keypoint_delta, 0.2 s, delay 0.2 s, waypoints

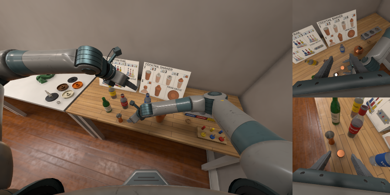R -101 689 405, -41 85 34, 65 0 76, 84. L -91 382 422, 34 82 47, 81 0 -58, 69. Base. Head 0 49. Camera 1568, 0 76 66, 100 0 0

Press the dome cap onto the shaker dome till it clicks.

R502501500 L501500501501501498502502499 B500500500 E502500
